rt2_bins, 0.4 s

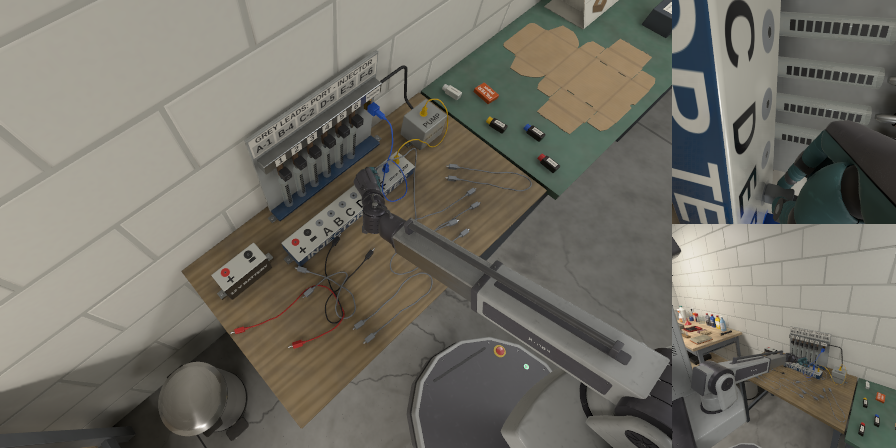R 841 60 843, 28 -77 -57, 95 29 7, 0, tips 12 47 121, 15 69 123, 6 33 71, -8 29 64, -17 31 56. Base. Camera 305 491 1949, 38 -20 -90, -50 -87 -2

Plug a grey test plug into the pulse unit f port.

0 130 131 134 128 128 128 255 121 102 144 122 160 140 128 128 128 129 127 129 127 128 127 128 128 128
